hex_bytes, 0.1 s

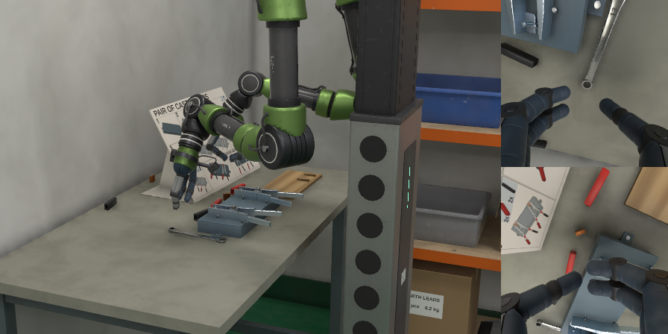R -63 621 2200, 0 100 0, 100 0 5, 4, tips 0 -11 129, 12 10 131, -12 10 131. L -182 655 1953, -18 97 16, -28 11 -95, 33, tips 0 26 145, 12 -24 146, -12 -25 146. Base. Camera 1549, 0 28 96, 100 0 0

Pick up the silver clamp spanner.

800800800800800800F698008008008008008008008008007DC8057F17C98AD9AFBB7800800800800800800800800800800800800
